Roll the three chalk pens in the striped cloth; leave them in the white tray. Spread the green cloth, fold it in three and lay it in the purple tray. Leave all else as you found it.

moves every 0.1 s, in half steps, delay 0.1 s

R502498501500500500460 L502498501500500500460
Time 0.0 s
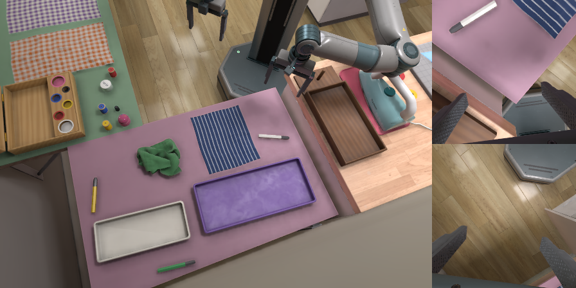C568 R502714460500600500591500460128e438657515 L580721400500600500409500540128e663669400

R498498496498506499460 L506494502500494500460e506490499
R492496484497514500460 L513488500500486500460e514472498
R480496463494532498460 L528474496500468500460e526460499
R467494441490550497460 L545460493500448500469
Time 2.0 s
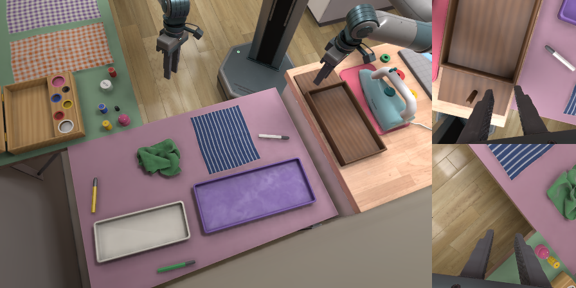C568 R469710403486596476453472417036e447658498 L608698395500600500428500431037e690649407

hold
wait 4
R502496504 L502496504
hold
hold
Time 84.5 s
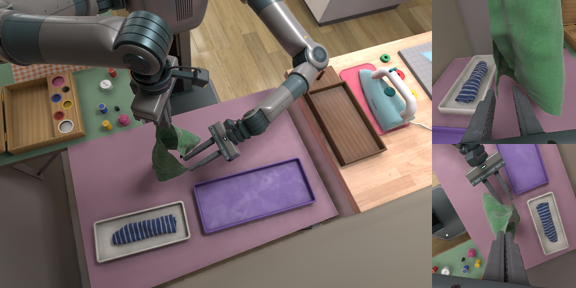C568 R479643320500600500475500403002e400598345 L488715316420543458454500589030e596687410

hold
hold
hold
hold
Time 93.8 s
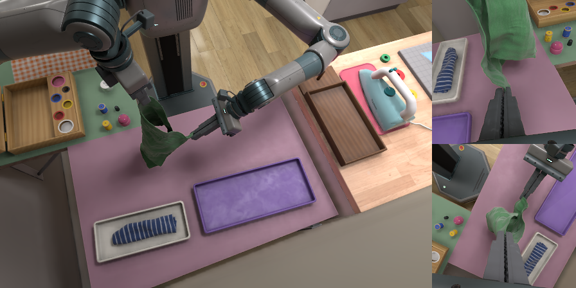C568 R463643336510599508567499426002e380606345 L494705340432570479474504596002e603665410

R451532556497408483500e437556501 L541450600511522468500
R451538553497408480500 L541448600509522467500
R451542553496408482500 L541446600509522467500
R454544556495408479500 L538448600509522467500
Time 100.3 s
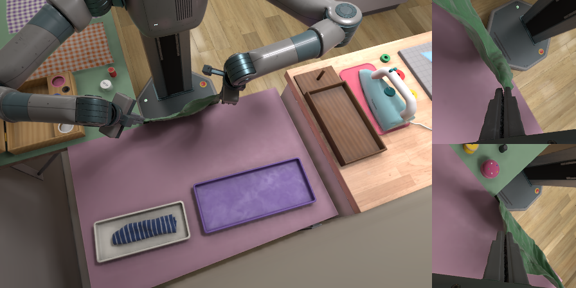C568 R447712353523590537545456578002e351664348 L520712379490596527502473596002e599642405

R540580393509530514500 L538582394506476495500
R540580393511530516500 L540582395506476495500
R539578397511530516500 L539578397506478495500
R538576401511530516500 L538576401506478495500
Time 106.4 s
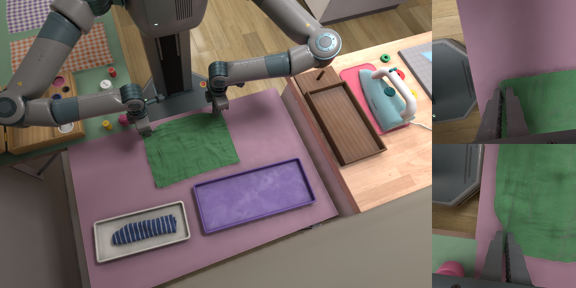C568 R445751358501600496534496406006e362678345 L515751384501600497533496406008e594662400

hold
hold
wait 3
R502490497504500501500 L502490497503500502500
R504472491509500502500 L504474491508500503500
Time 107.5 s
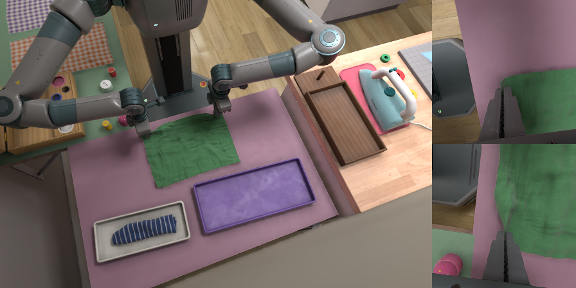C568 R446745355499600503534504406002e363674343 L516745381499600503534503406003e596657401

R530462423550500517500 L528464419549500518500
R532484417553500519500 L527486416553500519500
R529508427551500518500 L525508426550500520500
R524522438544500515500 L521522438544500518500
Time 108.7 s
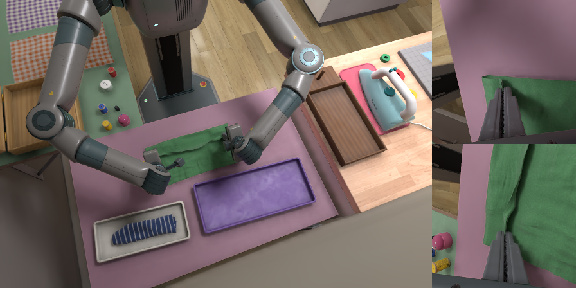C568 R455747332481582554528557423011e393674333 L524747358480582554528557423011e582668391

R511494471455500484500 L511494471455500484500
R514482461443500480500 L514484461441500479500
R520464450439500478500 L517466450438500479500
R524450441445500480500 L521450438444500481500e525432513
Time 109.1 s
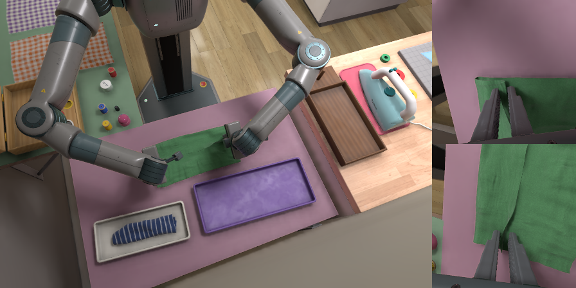C568 R456747328487592536531538413015e386671334 L526747354487592536532538413015e586663394

R531450418457500483500 L526450417456500485500e507442500
R537462403468500489529 L531460401468500489529
R535476406478500493500 L530478405478500493500
R529488427486500495500 L525488426486500495500
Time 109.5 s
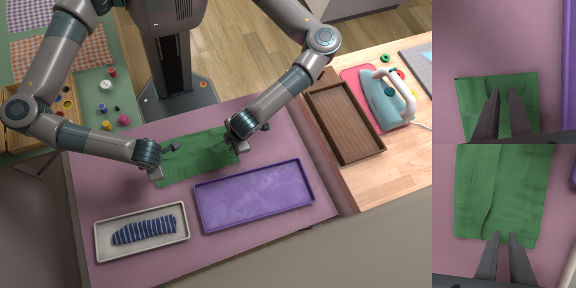C568 R461739316497599510534510407027e382665334 L530740341497599510534510407015e589653395

R517494457 L515494456
R507496483494500498500
R502496497 L501496496497500500500
hold
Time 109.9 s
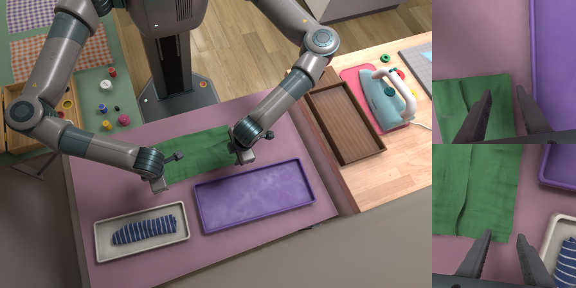C568 R464738306499600504534504406044e385665333 L533738331499600504534504406044e586652393

hold
hold
hold
hold
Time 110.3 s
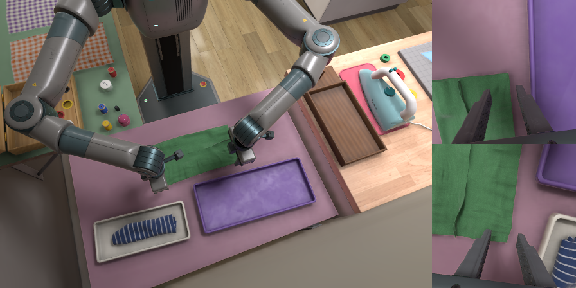C568 R465738306499600503534503406044e385665333 L533738331499600503534504406044e587652393

R499510502 L500510503
R500522500500502500500 L499524502500502500500
R502544497 L500544500
R505558496 L498558499
R505560496e517528500 L498560499
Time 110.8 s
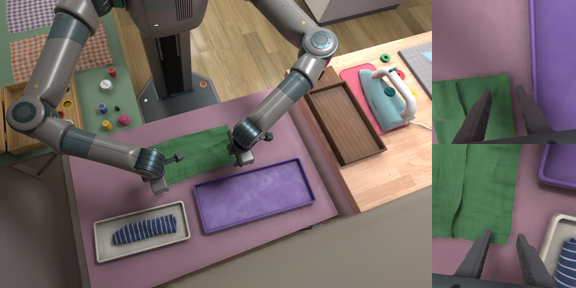C568 R465742306499600503534503406044e385666333 L533743331499600504533504406044e586654393

R502550497e514522501 L498550499
R500532503 L498532503
R497518510 L498518509
R497506515500502500500 L497506515
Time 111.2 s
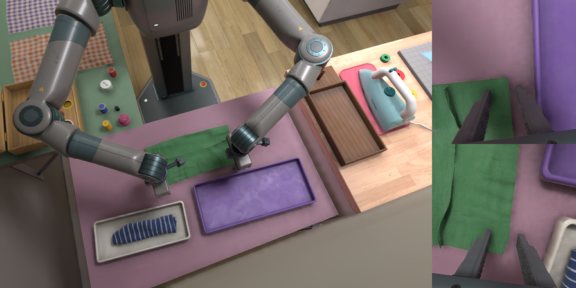C568 R465751305499600503533503406044e387670333 L533751331499600504533504406044e585659392

R495504521502502501491 L495504521500500500492
R494504525502500501500 L494504525
R493504527502500501485 L493504527502500501479
R492504524 L494502525
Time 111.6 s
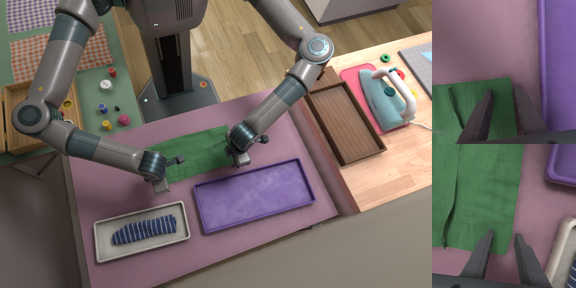C568 R465751307499600503533503406036e386670334 L532751332499600503533503406036e586659393

R494504518 L494504518
hold
hold
hold
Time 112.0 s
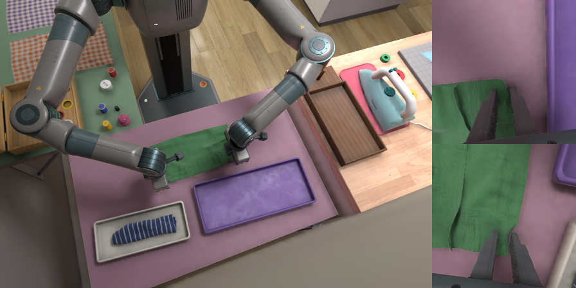C568 R464751310499600503533503406021e385670334 L531751335499600503533503406021e587659394

R499504504500500500490 L499504504500500500490
R498504503500500500490 L499504504500500500490
R498504503500500500494 L500504503500500500492
R499504502500500500494 L502504501500500500494
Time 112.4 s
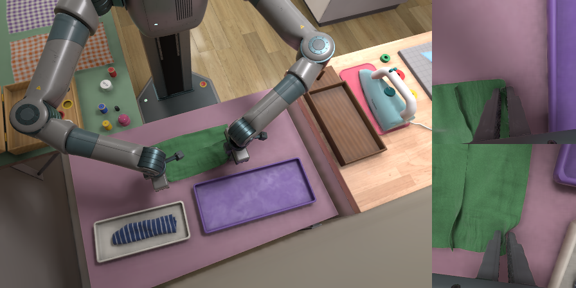C568 R464751310499600503533503406007e385670334 L531751336499600503533503406007e587659394

L502504501
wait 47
R497490508498500499500 L500490507498500499500
R495472514495500496500 L498472513494500498500
R491444526492500491500 L492446524488500496500
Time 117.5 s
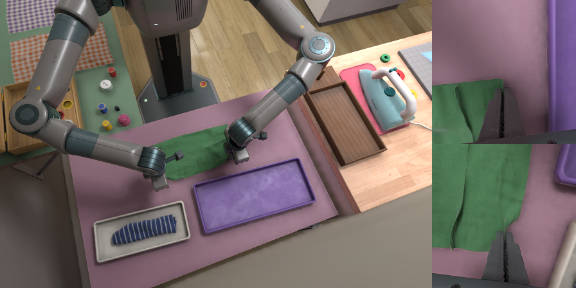C568 R463750311499600503533503406003e384670334 L531750336499600503533503406003e587659394

R487418538487500488500 L488422536484502495500
R480416557483502483500 L481420556478500493500
R475428574481502479500 L478430571474500491500
R471452586479502475500 L474454583468500489500
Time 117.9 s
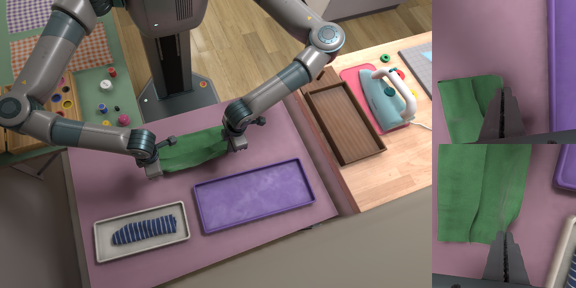C568 R461739317506600495533493406003e375666336 L529739342502600493533493406003e591652397

R469474592476504472500 L472474589465500487500
R472498589477504471500 L473498584464500488500e502496504
R474514583477504471500e410528558 L475514578466500489500
R480530567482504474500e428528551 L480528565472500491500
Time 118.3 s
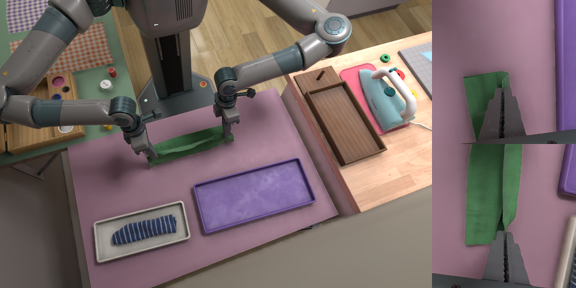C568 R456735331521596481528476407003e359666344 L524735355510596474532472409003e595647400

R485538554485504479500 L483536550476500492500
R491544538489504484500 L489544534482500494500
R494546525493502490500 L493544522488500496500
R497536515 L497536515
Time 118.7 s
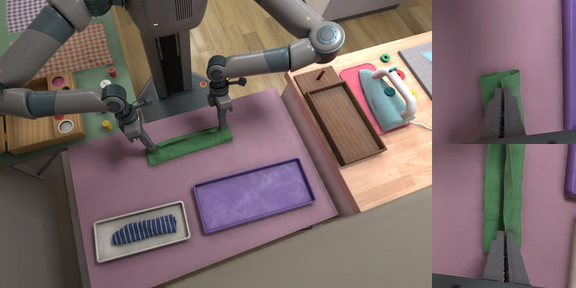C568 R453741339532591473523465409003e348671351 L521741363514591461530458414003e592653398

R498524509 L498522509
R498512509502500501500 L498512509503500500500
R497506515506500509512 L498504513510500503512
R491498528516498522500 L493500530526500509500
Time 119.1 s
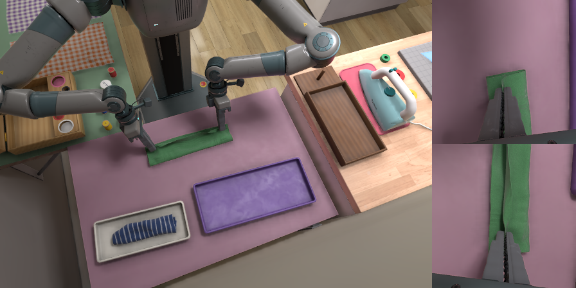C568 R453745340533590472522464409003e346675353 L521745364514591460530458415003e591658397

R489490539527492535500 L490490540541498515500
R488472536529480541500 L491472538546486519500
R491456526527464540500 L495456526542470521500
R492454504518436533500e546466464 L505454506529440519500e515470513
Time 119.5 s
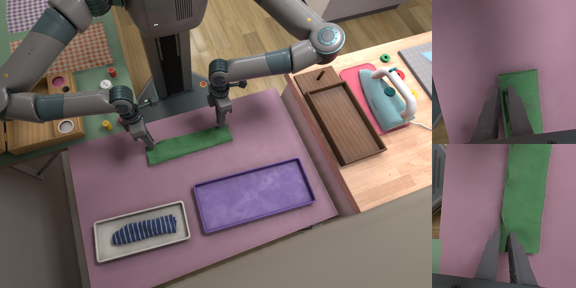C568 R451744345518597486533480408015e354672348 L519744370508598480536478409015e593655399

R495460486508410523530e532450474 L514460491518414516530e513484510
R496470472503390517500 L521470478509392512500e512496511
R496476465499382512500 L523478475506382509500e513506510
R497486463499378512500 L526488472503378510500e514512511
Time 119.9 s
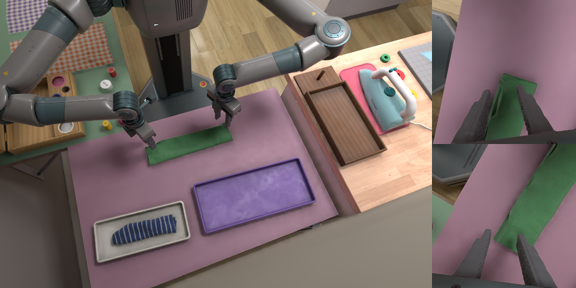C568 R450738343508600497575492434045e360664343 L521737368505600493575492435045e596651401

R499494462497376510500 L526494472503378510500e512514511
R497500463497378510500 L525500473504380508500e510518510
R497500463498384509500 L523502475504388508500e510514510
R497500473500408507500 L519502481502410507500e510512510
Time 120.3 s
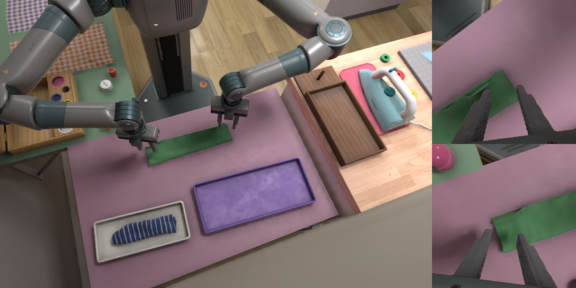C568 R450737337504600500599496488045e363660341 L525737364503600498599497489045e598653403

R499500482499436504500 L512502487502438504500e507510508
R499500492498466503500e511502496 L506500495500466503500
hold
hold
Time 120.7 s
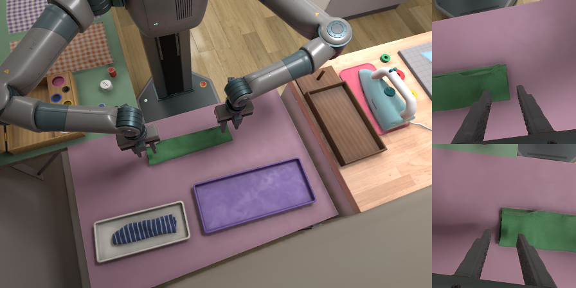C568 R449737333500600500595500532045e365658340 L528737361500600500595500532045e599654404

R502498501500498500500
hold
hold
hold
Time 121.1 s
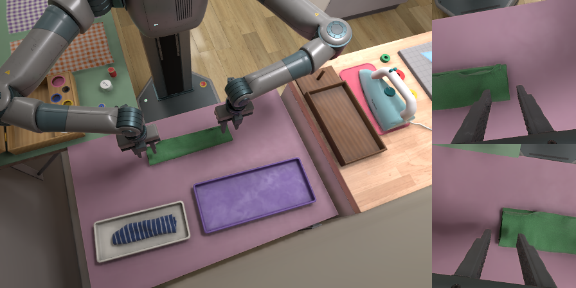C568 R449737333500600500594500533045e365659340 L528737361500600500594500533045e599655405

R499508504501500498500 L500510503
R498522506501500496500 L499522504498500503500
R496544509502502494500 L498544509498500506500
R494558511502502491500 L499558512497500508500
R496562509503500492500 L499562512497500508500e511542516
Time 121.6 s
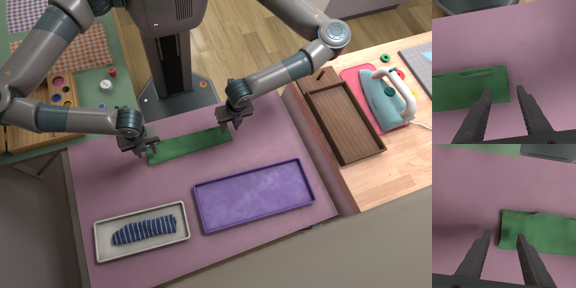C568 R449740334502600501594498533045e364661340 L528740361499600499594502533045e600657405

R496554509502500494500 L500556510497500508500e508536513
R500538507 L498540506
R504522505 L496524502
R509510504 L490510500
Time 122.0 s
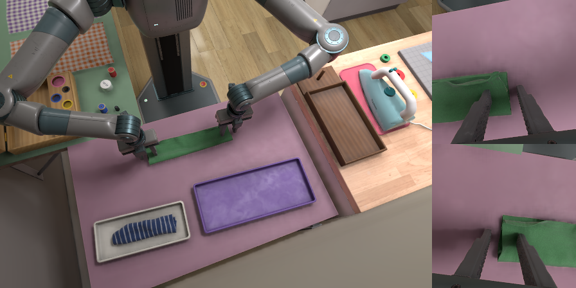C568 R448750335505600502594494533045e362666342 L527750362495600498594506533045e601663408

R515504506500500500496 L485504497500500500496
R521504508 L481504496
R523504509500500497484 L478504493499500502484
R523504509 L478504493
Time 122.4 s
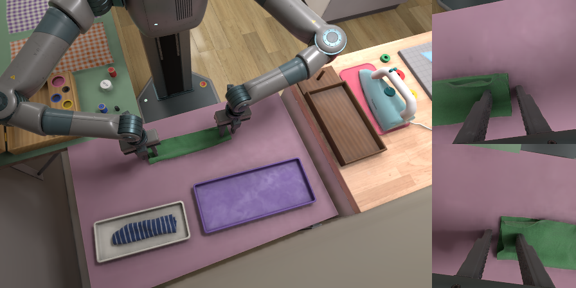C568 R450750335505600502594495533042e364667341 L526751362495600498594505533042e600664406

R518502509501500498490 L481502496499500502490
R516502509501500498490 L484502498500500500490
R511504506500500500496 L490504500500500500495
R506504505500500500500 L494504501
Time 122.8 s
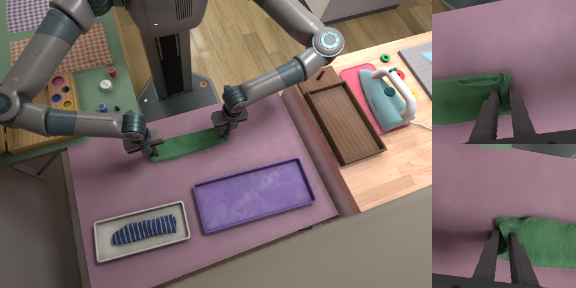C568 R453750336506600502594494533018e366668340 L523751361494600498594506533018e598665404

hold
hold
R500504503502500501493 L500504503500500500494
R500504503500500500493 L500504503500500500494
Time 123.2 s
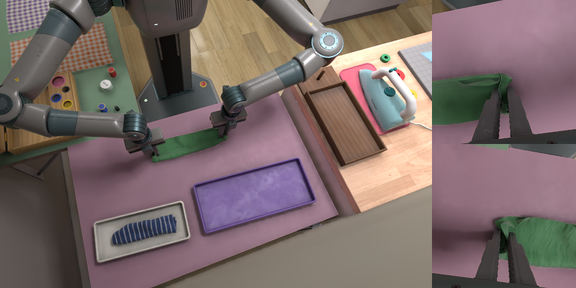C568 R454750337506600502594493533013e366668340 L522751361494600497594506533013e598665404

L500504503
hold
hold
hold
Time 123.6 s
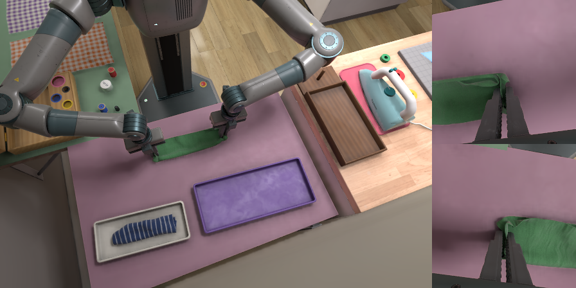C568 R454750337507600502594493533007e366668340 L522750361494600497594507533008e598665404

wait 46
R499494502 L503494502
R498482499 L507482500
R501460496 L514460498
R504440491 L522440494
R517428480500500500500e514458488 L533428485502500501500
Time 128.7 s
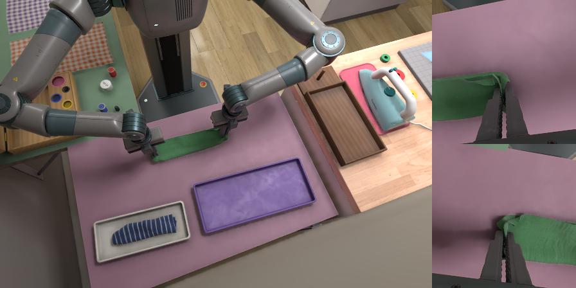C568 R454747336507600502594493533006e366667340 L523747360494600497594506533007e598663404

R533426469502502497500 L547426473499502504500
R553430455502502494500 L565430456498502506500
R569438444503502492500 L580440442498502509500
R582450436502502491500 L590450432497502510500e527474530
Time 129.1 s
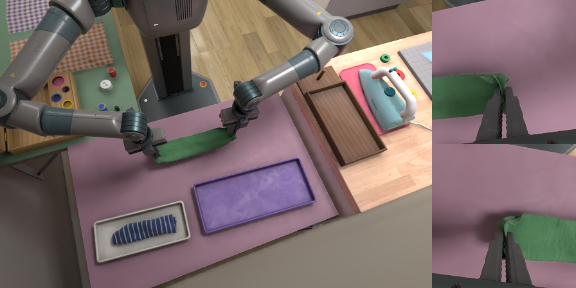C568 R459736330509600503594491532006e369661338 L531736355492600497594509532007e602657408

R588462431502502491500 L596464427e523486527
R594478427502502494500 L600476422495502506500e512494514
R597486425502502494500 L601486421496502505500
R599496424501502496500 L602496419498502503500
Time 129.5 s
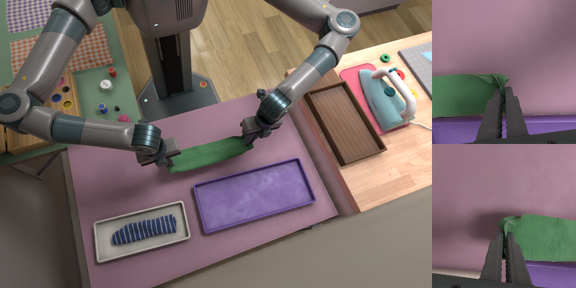C568 R474730319513599505594486531006e380658334 L546730343487599496594514531007e607654413

R600498425 L605498418498502503500
R600498425498504496500 L603498417
R599500424498504496500 L602498419496502502500
R596504427 L598504421497502500500
